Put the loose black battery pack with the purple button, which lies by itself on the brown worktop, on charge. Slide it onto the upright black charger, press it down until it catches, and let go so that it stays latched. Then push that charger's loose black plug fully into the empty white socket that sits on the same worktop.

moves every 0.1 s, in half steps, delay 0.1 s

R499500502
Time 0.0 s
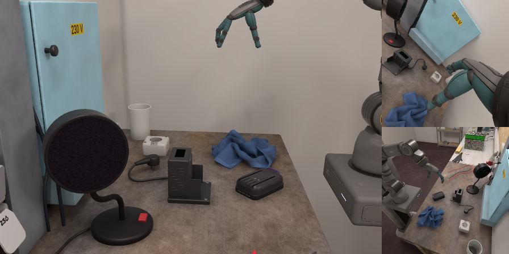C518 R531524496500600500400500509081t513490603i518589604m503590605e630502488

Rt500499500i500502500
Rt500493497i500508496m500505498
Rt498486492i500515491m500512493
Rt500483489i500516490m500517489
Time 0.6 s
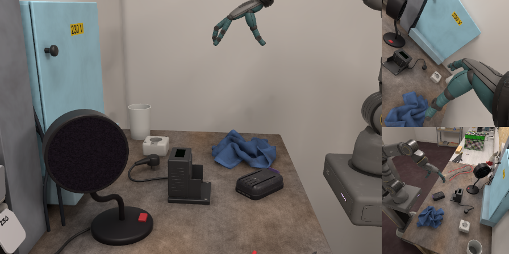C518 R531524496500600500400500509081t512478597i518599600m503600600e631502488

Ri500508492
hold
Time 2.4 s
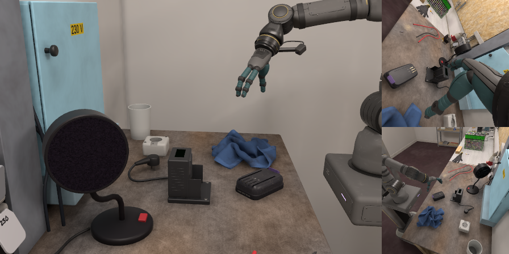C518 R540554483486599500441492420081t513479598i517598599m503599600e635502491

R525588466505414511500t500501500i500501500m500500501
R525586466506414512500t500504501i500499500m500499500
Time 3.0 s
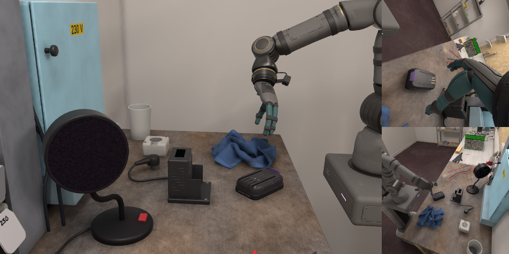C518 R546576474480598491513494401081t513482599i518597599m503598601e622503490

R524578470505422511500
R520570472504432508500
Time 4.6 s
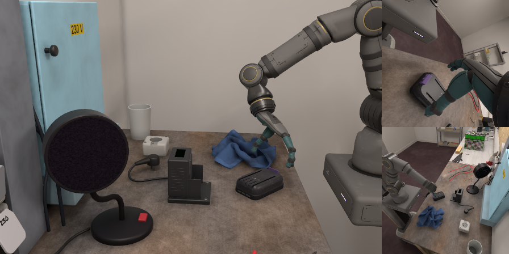C518 R551592467480597483564500423081t513481599i518597599m503598600e608506487

hold
R499508502
R497520500t500502501i500499501m500498501
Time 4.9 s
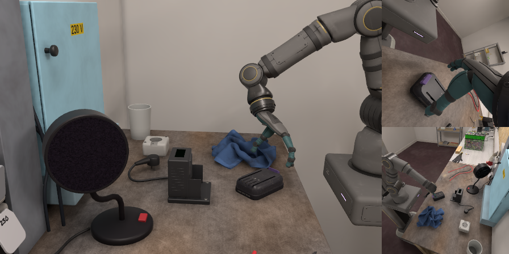C518 R551592467480597483564500423081t513481599i518597599m503598600e608506487

R497538500t500504501i500499500
R496552502t500512504i500494502m500496501
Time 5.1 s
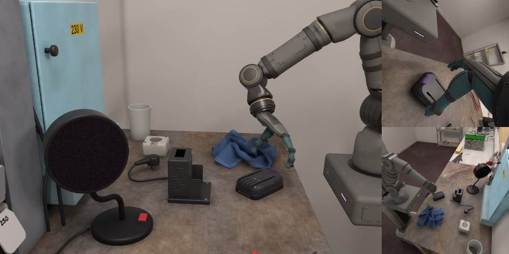C518 R551593468480597483564500423081t513481599i518597599m503598601e608506487

R496558502t500502501i500499501m501500500
R499556502t500510503i500494503m500496501
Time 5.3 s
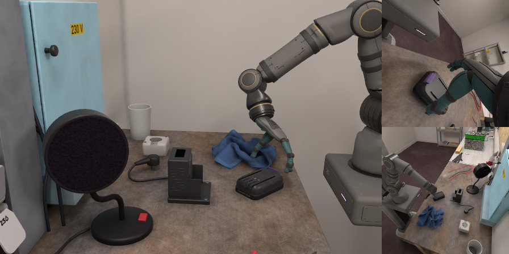C518 R551596467480597483564500423081t513485600i517595600m503596601e605507486

R499544502t500522504i500486504m500492502
R499532502t501535503i500477505m500487503
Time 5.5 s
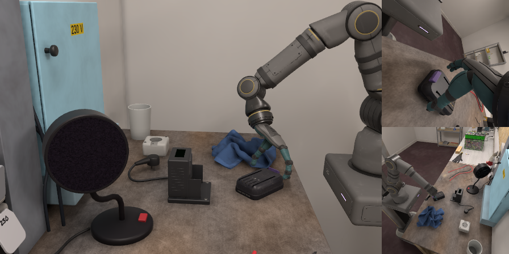C518 R550601468480597483564500423081t513488601i517594601m504596601e603508486

Rt500494498i500503499m500501500
R500510500t500480495i500512497m500507499
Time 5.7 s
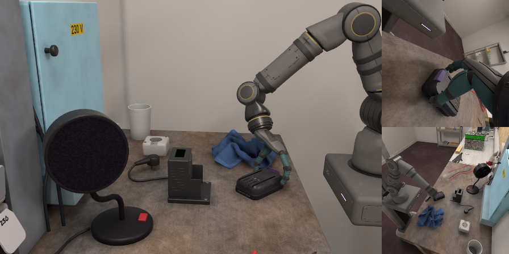C518 R550604468480597483564500423077t513499604i517586603m504591603e601509486

Rt501480495i501496501m500494501
Rt500489497i500499500m500491502
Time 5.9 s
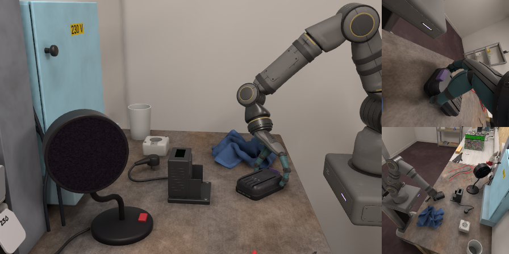C518 R550605468480597483564500423081t513495603i517589603m504591603e600509486

Rt500497499i500504498
Rt500499499i500509497m500493501
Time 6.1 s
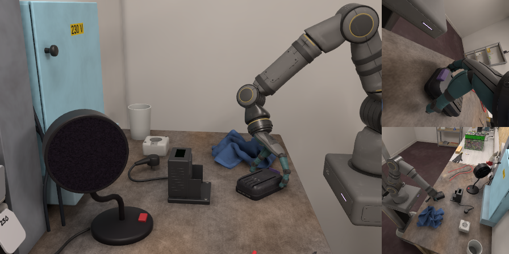C518 R550605467480597483564500423081t513484600i518586604m504585604e600510486

Rt500509503i500485503m500495501
Rt500528505i500468504m500488500
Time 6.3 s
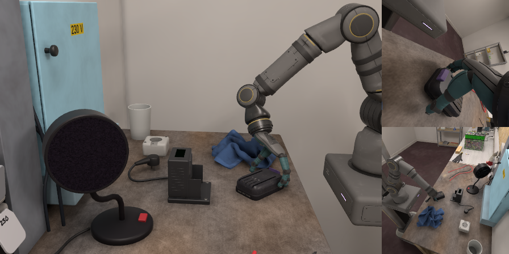C518 R550605467480597483564500423081t513484600i518593602m504583605e600509486

Rt501546502i499458500m500483499
Rt502546497i499465495m500483498
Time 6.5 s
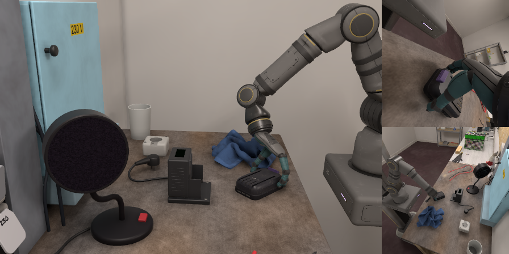C518 R551605467480597483564500423081t513487601i518585604m504581605e600509486

Rt503545495i499466493m500484498
Rt503546495m500483498
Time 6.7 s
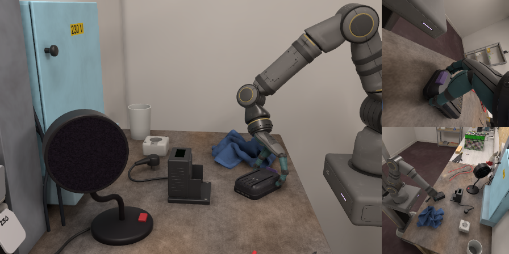C518 R550605467480597483564500423067t512496604i518575606m503576605e600509486

Rt503543496i499467494m500484498
Rt502539498i499470495m500486498
Rt502536499i500472496m500487499
Rt502535499i500473496m501488498
hold
R500498503
